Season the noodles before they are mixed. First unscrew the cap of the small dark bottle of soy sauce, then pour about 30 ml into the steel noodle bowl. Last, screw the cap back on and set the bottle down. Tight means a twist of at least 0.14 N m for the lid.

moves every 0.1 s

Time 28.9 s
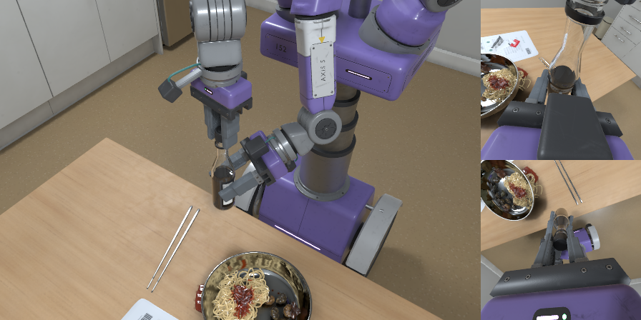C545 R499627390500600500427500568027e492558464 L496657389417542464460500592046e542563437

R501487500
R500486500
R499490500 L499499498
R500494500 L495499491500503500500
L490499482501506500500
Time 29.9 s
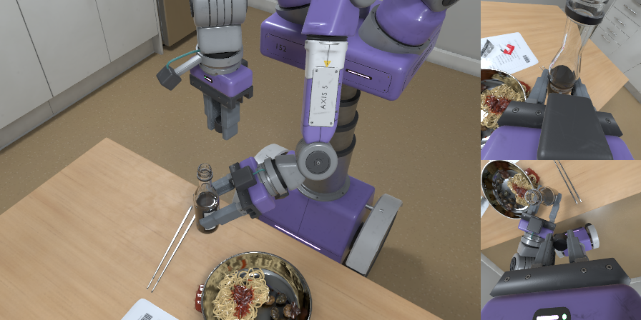C545 R499622390500600500427500568027e493555464 L489657372412543480471485595046e550570424

L504504485518494504500
L504504488517494503500
L504505491517494503500
L503504495517493503500
L503504497517492503500
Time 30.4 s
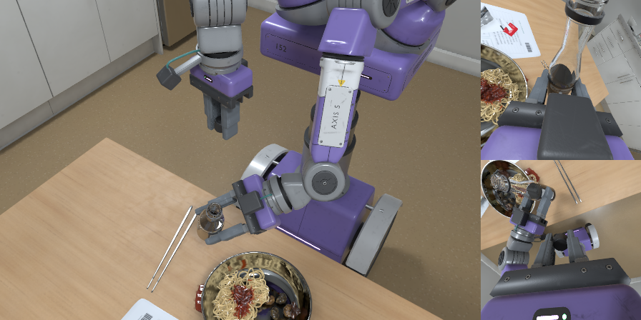C545 R499622390500600500427500569027e493555464 L491660366411543484463453580046e556574417

L502504500517492503500
L502504501516493503500
L502503502515493503500
L501502502515493503500
L501502502512494502500e500502499
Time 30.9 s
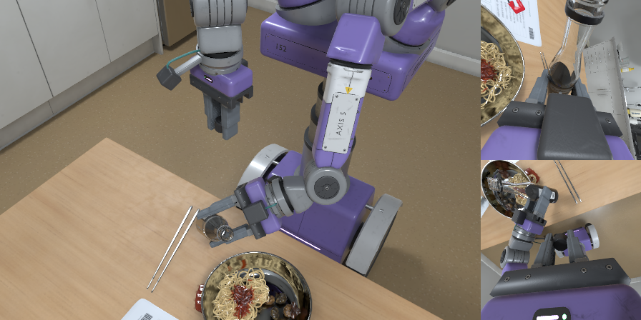C545 R499622390500600500427500569027e493555464 L491662367411542484457430556046e559574414

L501502502508496501500
hold
hold
hold
L500501501503499501500
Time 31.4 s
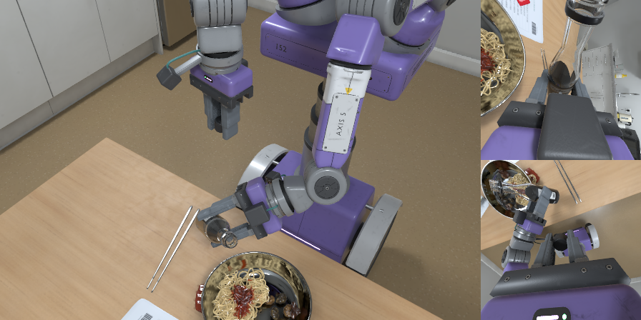C545 R499621390500600500427500569027e493555464 L492663367411542484455426550046e559575414

L500502503507497502500
L501504505512494502500
L501505506515493502500
L499506506516493503500
L498507505516493503500
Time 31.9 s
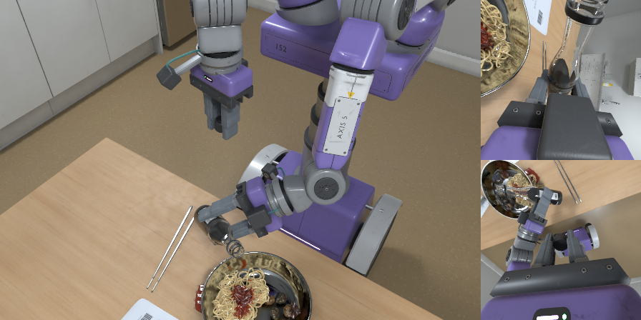C545 R499621390500600500427500569027e493555464 L491666370411542484455414524046e561576412

L497508504517492503500
L496508502517492502500
L494507501516492502500
L494504501515493503500
L495501500512494502500
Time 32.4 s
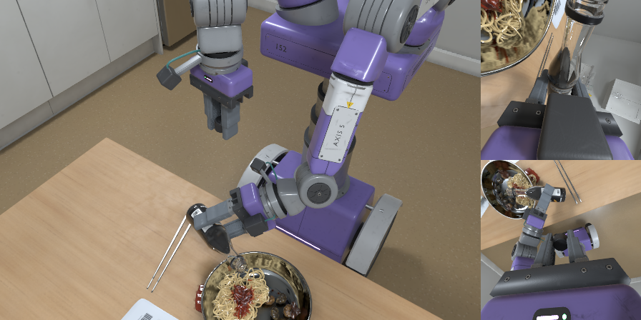C545 R499622390500600500427500569027e493555464 L489669371411542484459409493046e562579411

L496498499510495502500
L497496499508496502500
L498495499507497501500
L498495499505498500500
L498496499503499500500
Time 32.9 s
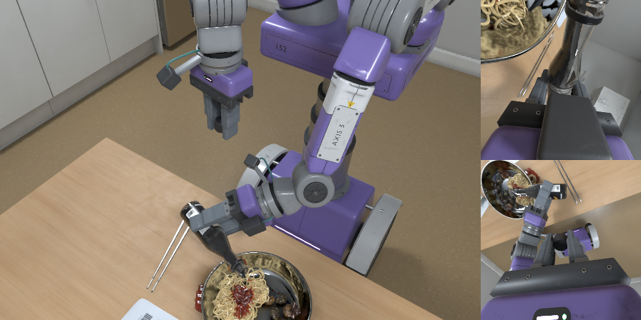C545 R499622390500600500427500569027e493555464 L487668370411543484462411477046e564578410

L499498500501499501500
L500499500
L500499500500500500500
L500498500501500500500
hold
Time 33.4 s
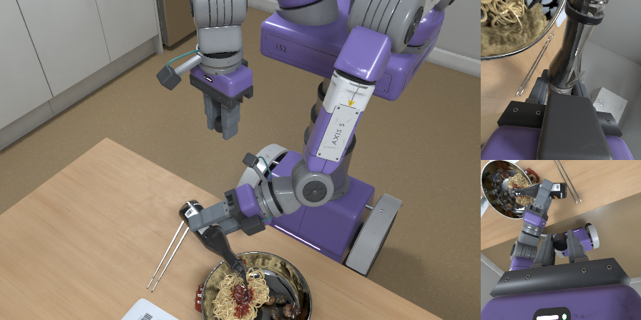C545 R499622390500600500427500569027e493555464 L487667370411542484462411475046e564578410

hold
hold
hold
L500499500501500500500
hold
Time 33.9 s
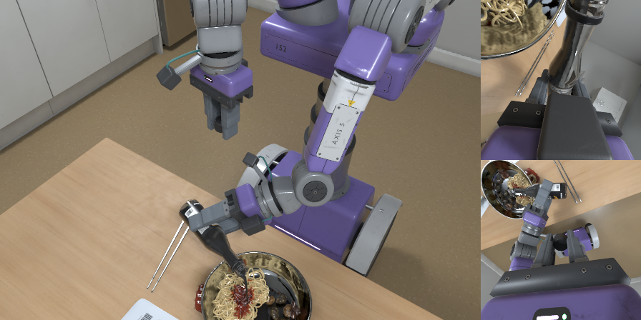C545 R499622390500600500427500569027e493555464 L487667370411542484462411474046e564578410

L500499499
L500499499500499500500
hold
L499499500
L499499501501500500500
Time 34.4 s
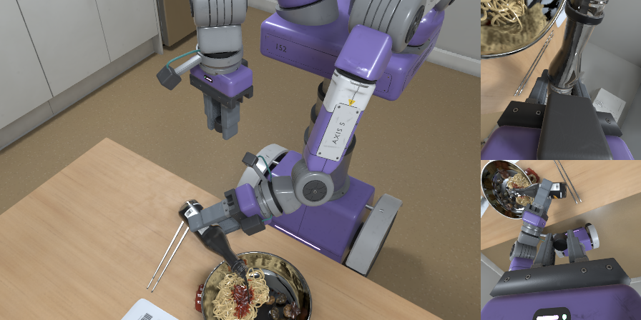C545 R499621390500600500427500569027e493555464 L487667370411542483463411473046e564578410

hold
L500499500
hold
hold
L500499499501500501500
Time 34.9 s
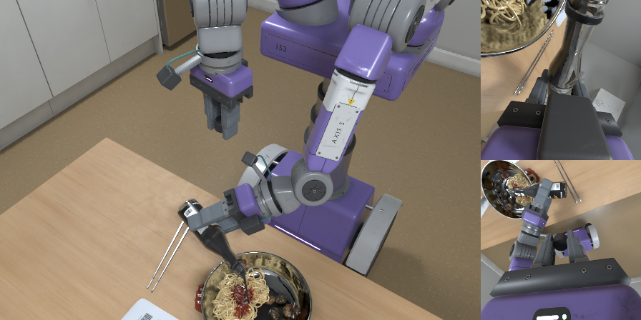C545 R499622390500600500427500569027e493555464 L487666370411543484463411473046e564578410

Le497501502
hold
L500499501500499500500
hold
hold
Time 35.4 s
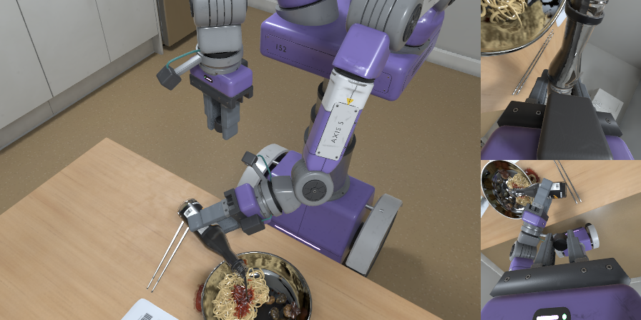C545 R499621390500600500427500569027e493556464 L487666370411542484464411471046e563578411

L500499499
L500499499501500500500
L500500500500500500500
L501503501496502500500
L503506503492504499500
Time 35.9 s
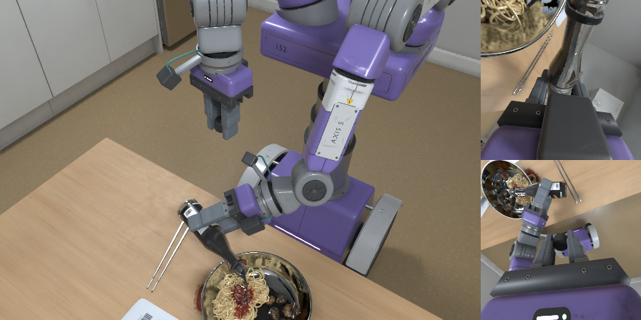C545 R499621390500600500427500569027e493556464 L487667370411542484463411473046e563578411

L505507502489505498500
L505506502488505498500
L504504502490505498500
L503502501493504499500
L502501500
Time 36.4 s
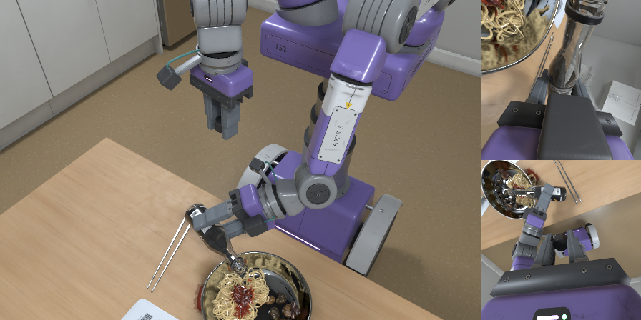C545 R499621390500600500427500569027e493556464 L489669371411542484458409493046e562580411

L501501500499500500500
hold
hold
hold
hold
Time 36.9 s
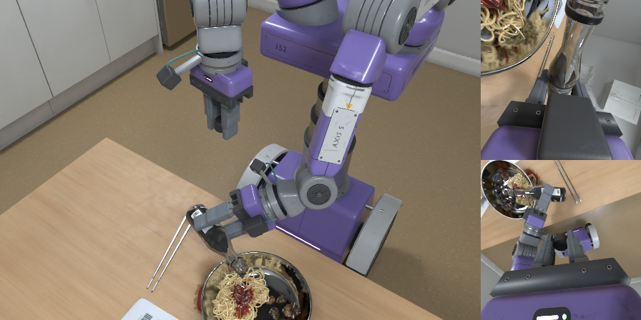C545 R499622390500600500427500569027e493556464 L489670371411542484458409494046e562580411

hold
L500499500
hold
hold
hold
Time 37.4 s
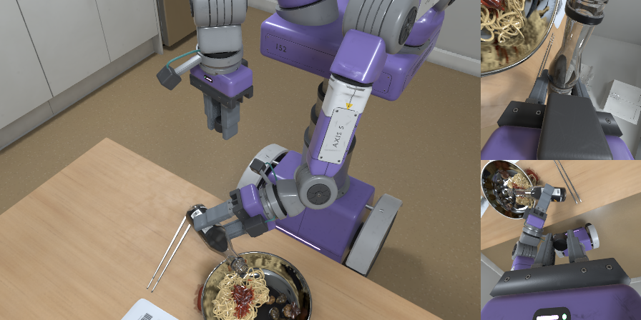C545 R499621390500600500427500569027e493556464 L489670371411542484458409494046e562580411

L502498500497502499500
L503496500493503499500
L504494499489505498500
L505492498485507498500
L505490498484508498500
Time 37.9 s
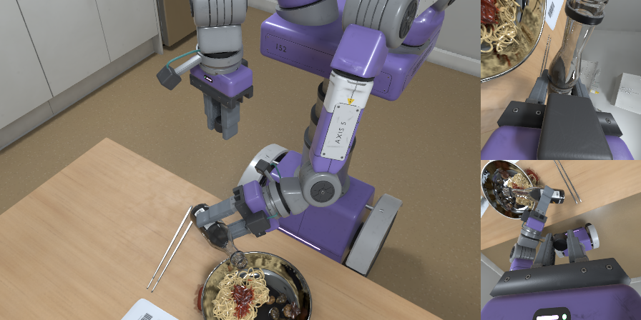C545 R499621390500600500427500569027e493556464 L491667370411542484456411512046e562577412

L504491498484508497500
L503490497483508497500
L503490496483508498500
L503491496484507498500
L502492496483507497500
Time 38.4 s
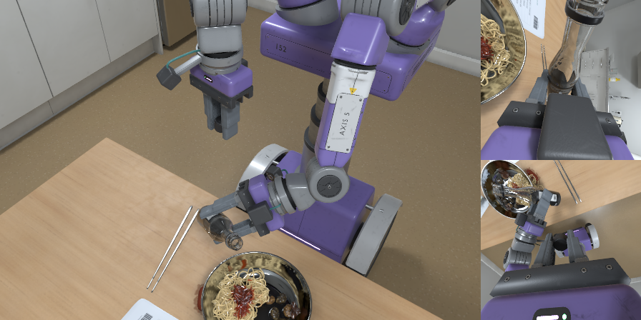C545 R499622390500600500427500569027e493556464 L493662369411542484455422544046e560573413

L500493497483508497500e493497506
L499494498483508498500e493500505
L499495498484508498500e494498506
L499495498484508497500
L498496499483507497500
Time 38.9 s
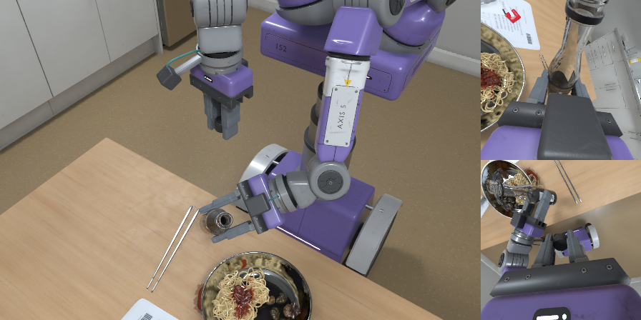C545 R499621390500600500427500569027e493555464 L493659367411542484460444572046e557572416

L497496502483507497500
L497495505483507497500
L497494508483507497500
L496494510483506497500
L496494513483506497500
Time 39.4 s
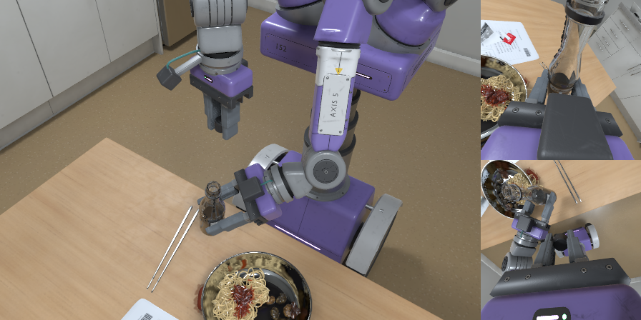C545 R499622390500600500427500569027e493555464 L490656371411543481469476592046e552568423

L498496516482505497500
L501498518483503497500
L507501526488498497500e484491525
L513504532492492498500
L514504530496491499500
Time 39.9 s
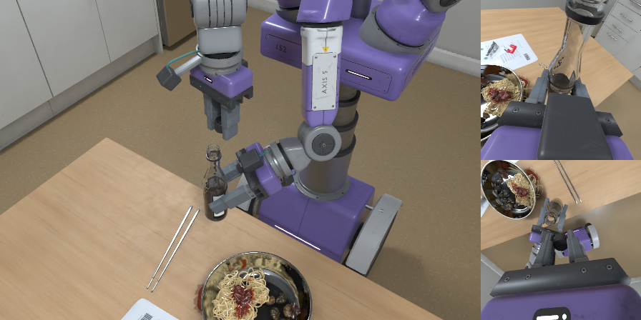C545 R499622390500600501427500569027e493556464 L493657383414542470467499594046e545564433

L511502521499492499500
L506500510
hold
L500500501
hold
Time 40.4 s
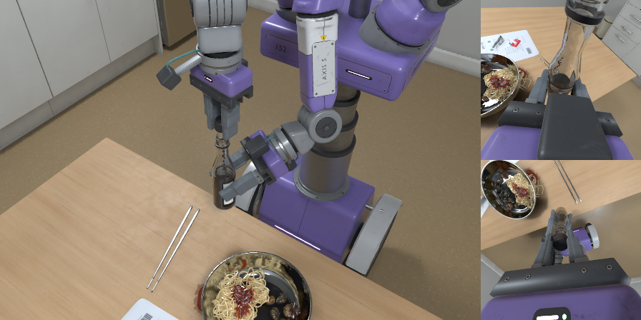C545 R499622390500600500427500569027e493556464 L496657389417543464460500592046e543562437

hold
hold
R499505500
R499511500
R500512500
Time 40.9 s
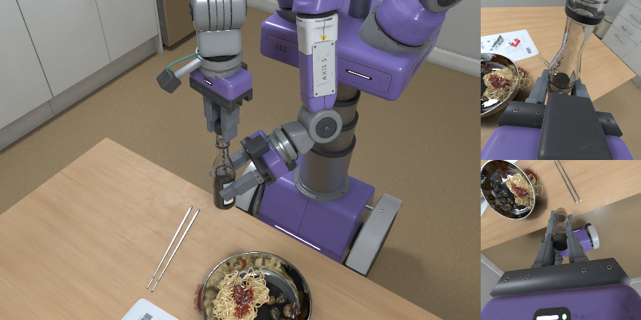C545 R499624390500600500427500568027e493556464 L496657389417543464460500592046e543562437

R500510499
R500508500
R499507500
R500506500
hold
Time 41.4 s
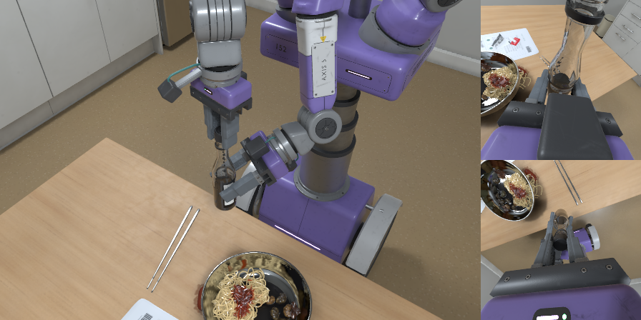C545 R499627390500600500427500569027e493558463 L496658389417544464460500592046e543562437

hold
hold
R500498501
R500492501
R501487500
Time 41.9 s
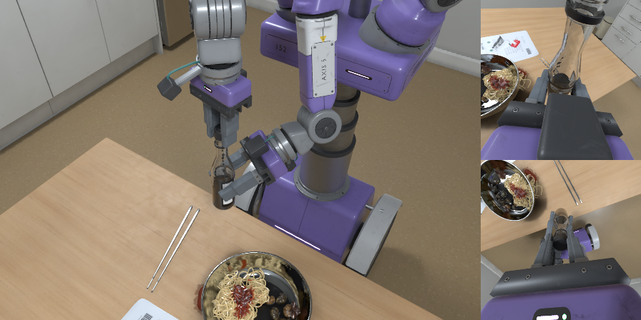C545 R499626390500600500427500569027e493557464 L495657388417542464460500592046e543562437

R501485500 L501501500500500500500
R500490500 L501501500
hold
hold
hold
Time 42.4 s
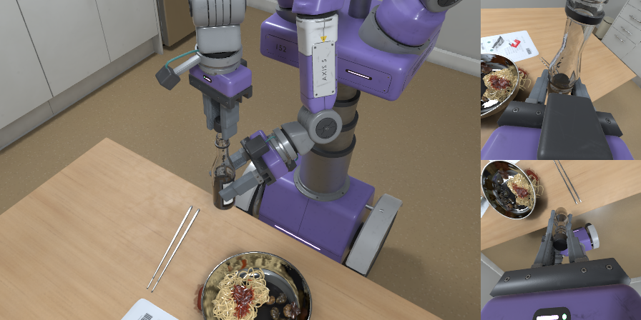C545 R499621390500600500427500569027e494555464 L496657388417542464460500592046e543562436

R500506500
R500511500
R500512500
R500509500
R500508500
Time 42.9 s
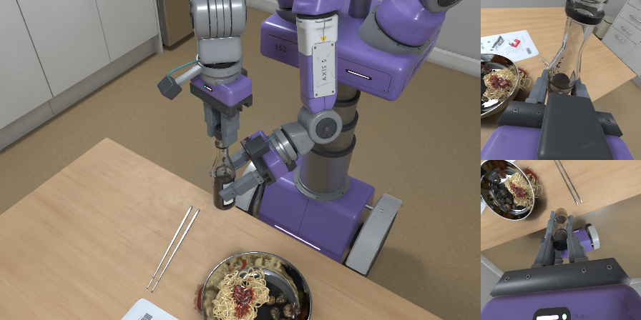C545 R499626390500600501427500568027e493557463 L496657389417542464460500592046e543562436

R500507500
R500505500
hold
hold
hold
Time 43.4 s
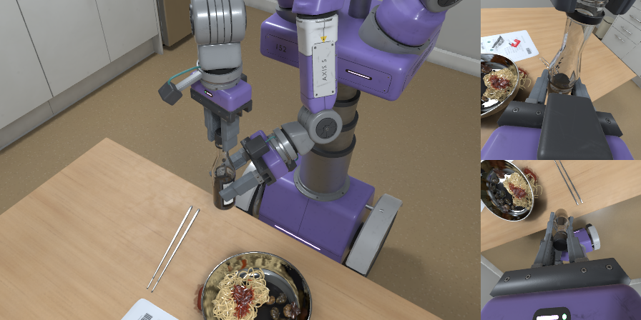C545 R499628390500600500427500569027e493558463 L496657389417542464460500592046e543562436

R500502500500508500500e497503501
R500504500500519500500
R500504500500536500500
R501501500500551500500
R501500500500558500500
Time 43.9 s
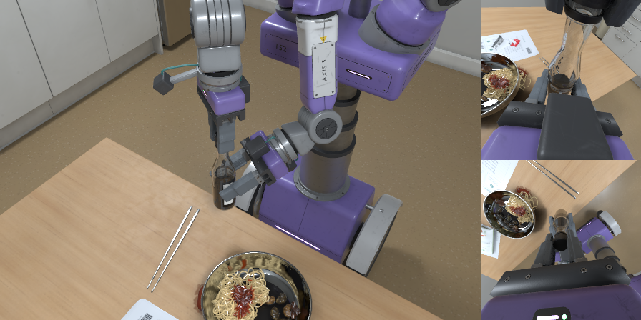C545 R499629390500600500470500595027e493557463 L496657389417542464460500592046e543562436

R500500501500560500500
R500501500500560500500
R500501500500560499500
R501501500500560499500
R501500500500559500500
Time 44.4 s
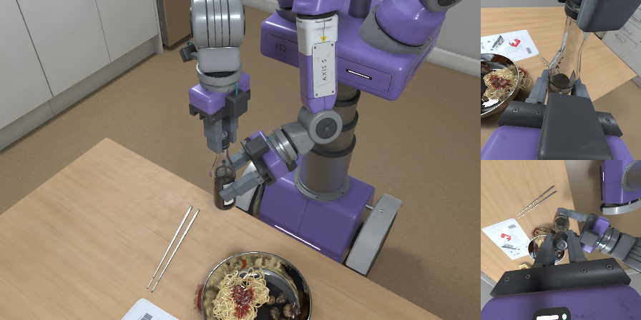C545 R499629390500600500573500569027e498553462 L496657388417543464460500592046e543562436

R501501500500559500500e506496499
R501501500500560499500
R500501500499560499500
R500501500499560500500
R501501500499560500500
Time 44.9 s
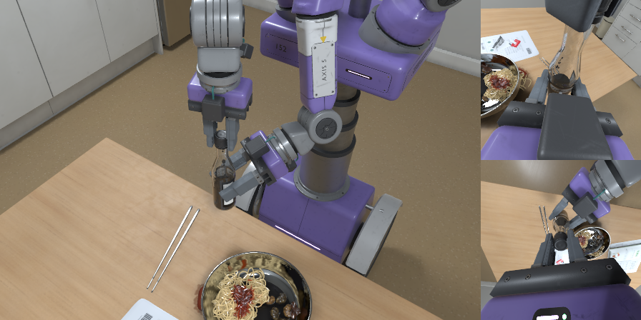C545 R499630390500600501594501465027e502550461 L496657389417542464460501592046e543562436

R501501499499560500500
R500501499499560500500
R500501499499560500500
R500501500499560500500
R500501500499559500500e507497499
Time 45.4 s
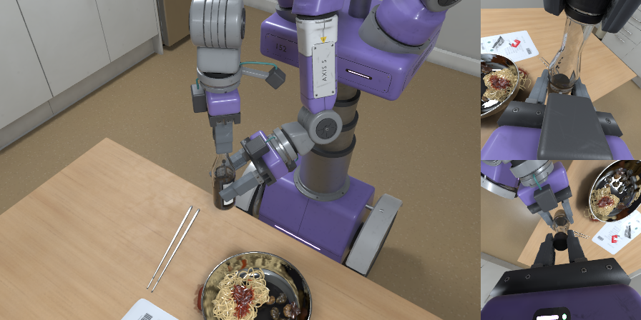C545 R499630390500600501509501400027e508548460 L496657388417542464460500592046e543562436

R500501500499559500500
R500501499500560500500
R500501499500560500500
R500501500500558501500
R500501500500548501500
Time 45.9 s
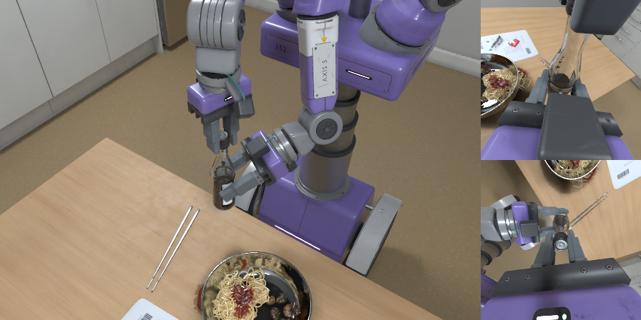C545 R499630390500600500415500447027e514547459 L496657389416542465461499592046e543562436

R501501500500535500500
R502501501500520499500 L500499500499498500490
L500499499499498500490
R501501501 L499500499499498500490
hold
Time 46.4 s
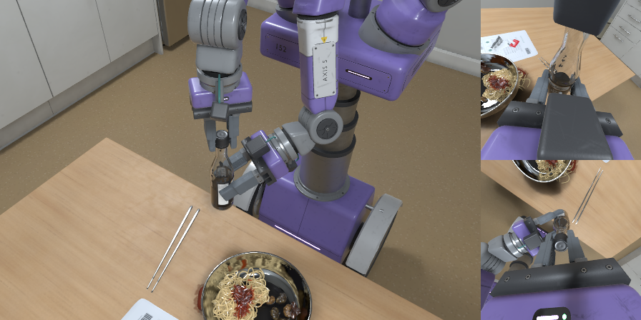C545 R499630389499600499403499476027e516546458 L496657389416542465461500592044e543562436

L500500499
L500499499
hold
hold
R501501501501515499500
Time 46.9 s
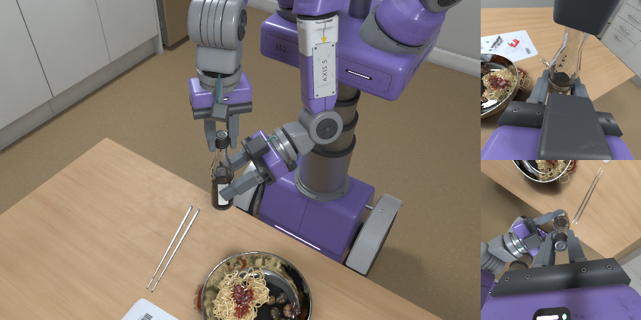C545 R499630389500600499403499476027e516546458 L496657389416542465461500592044e543562436

R501501501501527499500
R502501501501520499500
R502501502501509499500
hold
hold
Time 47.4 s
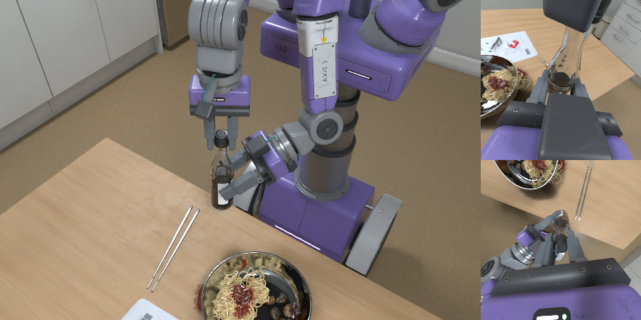C545 R499630389499600499400499500027e518546458 L496657389416541465462501592044e543563436

R501501501501502499525
hold
hold
hold
R500500501
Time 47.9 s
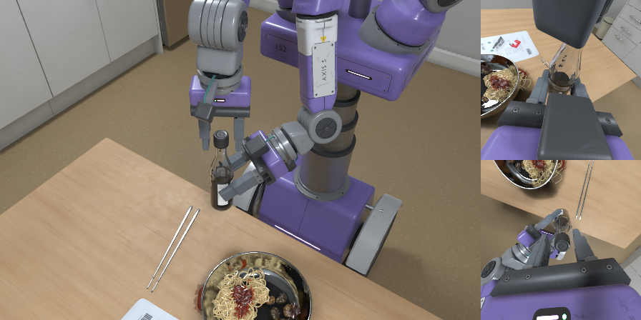C545 R499630390500600500400500502052e518546458 L496657389417542463460500592044e543562437

hold
R500498500
R500488500
R499476501
R496467505
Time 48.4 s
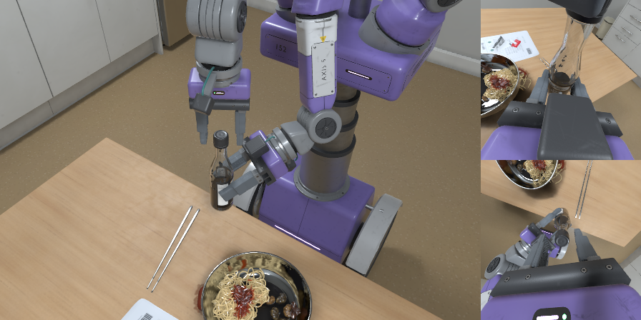C545 R499625390500600500400500502052e518544459 L496657389417542463460500591044e543562437

R491465510 L499500501
R485474517 L491500503
R480485522 L481501506
R481492520e488487515 L469502511501499500500e490504516
R486495514 L461502515500498500500
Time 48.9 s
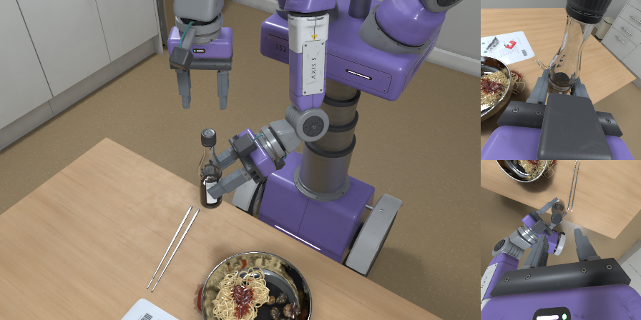C545 R491613398500600500400500502052e514536467 L488658391417542463459500591044e541563440

R494498507 L456503519500498500500
L456503520500498500500
L457505521
L461508521500499500500e488515523
L472519516500499500500
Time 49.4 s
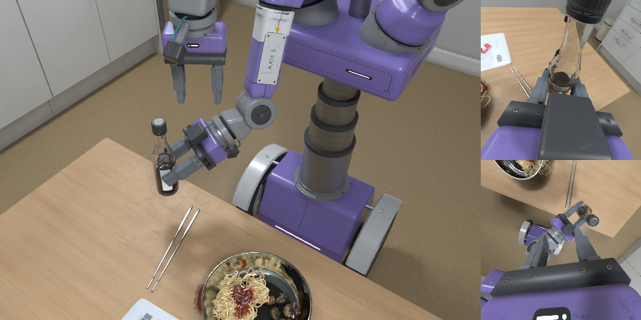C545 R489613400500600500400500502052e513534469 L464661401418542461456500590044e534569452

L485529509
R500500500 L495534503
L500532500
L501525500
L501517500
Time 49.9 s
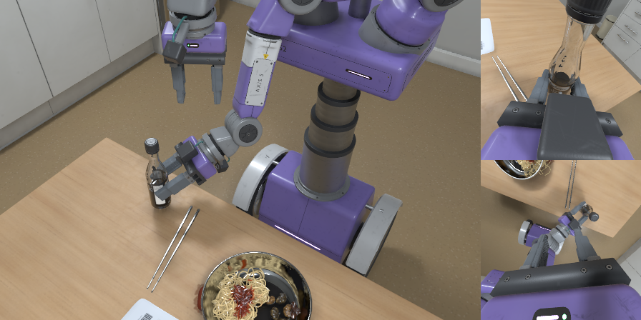C545 R489613400500600500400500502052e513534469 L460677403419542460456500590044e531585452

L500508500
hold
hold
L501501500500500500540
L501501500500500500540
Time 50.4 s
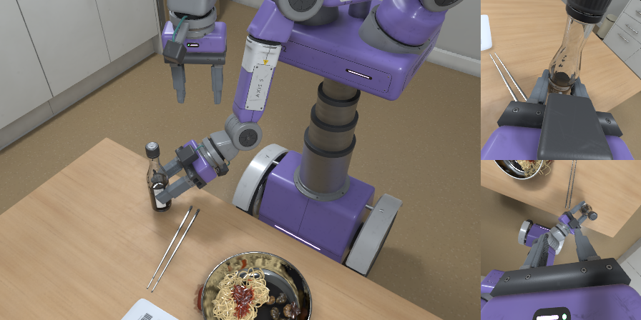C545 R489612400500600500400500502052e513534469 L460678403419542460456500590044e531587452

L501501500500499500540
L500501500500499500540
L500501500500500500540
L500499500500500500538
hold
